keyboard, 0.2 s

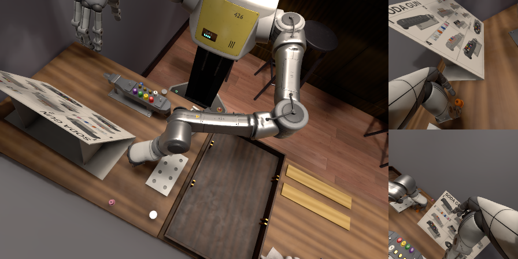R -151 392 449, 0 100 0, -35 0 -94, 104, tips 9 -10 133, 25 112 135, 7 113 135, -11 113 131. L -55 731 217, 0 100 0, 99 0 17, 16, tips 15 -28 134, 17 -73 136, 7 -47 80, -11 -44 71. Base. Camera 766, 17 89 42, 98 -19 0

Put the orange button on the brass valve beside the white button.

L> f9 x5 thumb 1 -2 0 index 0 5 0
